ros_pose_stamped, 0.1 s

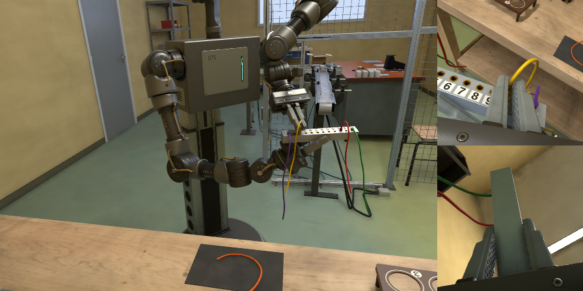R 597 23 178, 54 64 55, -84 49 25, 30. L 571 -42 219, 76 -26 -59, -35 -94 -4, 7. Camera 1152 -674 494, -80 48 -36, 54 84 -5
right_pose: {position: {x: 0.5970, y: 0.0229, z: 0.1782}, orientation: {x: -0.135, y: 0.457, z: 0.487, w: 0.732}}
right_gripper: {position: 0.0298}
left_pose: {position: {x: 0.5712, y: -0.0422, z: 0.2189}, orientation: {x: 0.876, y: -0.168, z: 0.448, w: 0.064}}
left_gripper: {position: 0.0070}

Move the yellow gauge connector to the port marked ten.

right_pose: {position: {x: 0.5970, y: 0.0233, z: 0.1813}, orientation: {x: -0.137, y: 0.458, z: 0.486, w: 0.732}}
right_gripper: {position: 0.0000}
left_pose: {position: {x: 0.5693, y: -0.0415, z: 0.2155}, orientation: {x: 0.877, y: -0.169, z: 0.446, w: 0.063}}
left_gripper: {position: 0.0000}
